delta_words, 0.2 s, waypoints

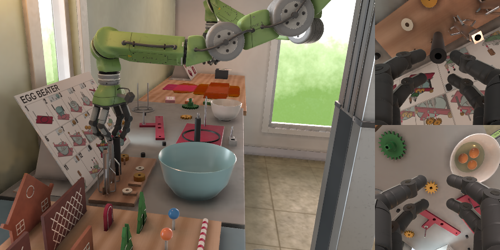R 114 182 1575, 0 100 0, 73 0 -68, 25, tips 18 -21 147, 18 20 146, -18 20 146, -18 -21 146. L -208 318 877, 1 100 0, -62 0 -79, 30, tips 18 23 147, 18 -23 147, -18 -23 147, -18 23 147. Base. Camera 1269, 1 31 95, 100 -3 0

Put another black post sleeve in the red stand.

R right 0 open 1t500500500i500501500m500501500r500500500 L down 7 tipaway 0 open 1t500501500i500500500m500500500r500500500 B500500500
